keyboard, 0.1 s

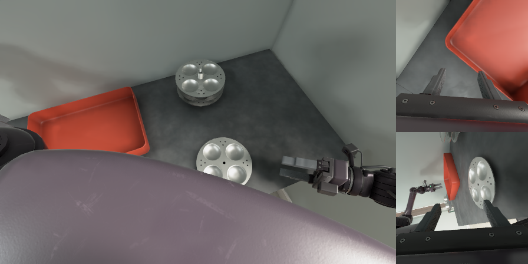R 239 477 127, -89 33 31, 31 95 -11, 80. L -606 502 271, 5 100 7, 83 -1 -56, 60. Base. Camera 1369, 0 90 44, 100 0 0

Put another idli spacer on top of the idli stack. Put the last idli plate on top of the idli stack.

L> a25 f3 s8 k1 j1
